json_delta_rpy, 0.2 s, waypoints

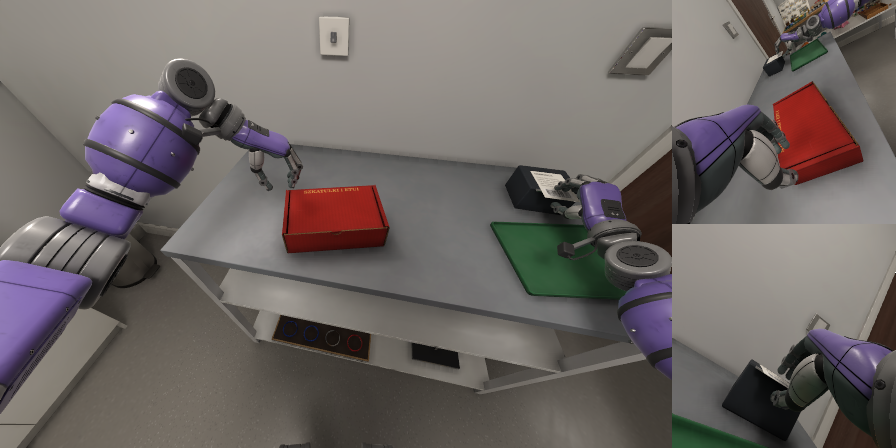R 596 -551 78, 79 -20 -59, 57 -14 81, 27, tips 15 26 125, 21 68 126, 4 68 126, -13 69 122. L 585 126 128, -1 -3 -100, -24 97 -3, 34, tips 15 -22 125, 21 -71 126, 4 -71 125, -12 -72 122. Base. Head 0 48. Camera 179 0 443, 67 0 -74, 0 -100 0

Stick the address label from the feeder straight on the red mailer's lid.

{"right": {"position": {"x": 0.0, "y": 0.0, "z": 0.1}, "grip": 0.16, "thumb": {"thumb_x": 0.0, "thumb_y": 6.0, "thumb_z": 0.0}, "index": {"index_x": 0.0, "index_y": -6.3, "index_z": 0.0}, "middle": {"middle_x": 0.0, "middle_y": -5.9, "middle_z": 0.0}, "ring": {"ring_x": 0.0, "ring_y": -6.3, "ring_z": 0.0}}, "left": {"position": {"x": 0.1, "y": 0.0, "z": -0.2}, "grip": 0.36, "thumb": {"thumb_x": -0.5, "thumb_y": -0.3, "thumb_z": 0.2}, "index": {"index_x": 0.0, "index_y": -0.2, "index_z": 0.0}, "middle": {"middle_x": 0.0, "middle_y": -0.1, "middle_z": 0.0}, "ring": {"ring_x": 0.0, "ring_y": 0.1, "ring_z": 0.0}}}
